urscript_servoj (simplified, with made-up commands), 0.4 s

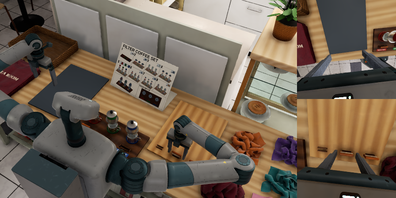R joints 84 59 -97 129 -101 82 -106, 456 -287 38, 0 0 -100, -5 -100 0, 76. L joints 108 87 -89 114 99 -106 28, 422 543 236, 0 0 -100, 0 -100 0, 128. Torso joints 645. Base. Camera -389 -498 1381, 62 29 -73, 46 -89 3
right: servoj([1.4616, 1.0349, -1.7005, 2.2552, -1.7563, 1.4325, -1.8501])
right: rq_move(103)
left: servoj([1.8807, 1.5227, -1.5620, 1.9931, 1.7193, -1.8534, 0.4937])
left: rq_move(0)
set_torso([0.645])
set_base([0.000, 0.000, 0.0000])

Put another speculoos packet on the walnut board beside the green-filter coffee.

right: servoj([1.4601, 1.0344, -1.7015, 2.2536, -1.7576, 1.4319, -1.8509])
right: rq_move(149)
set_base([0.000, 0.000, 0.0004])
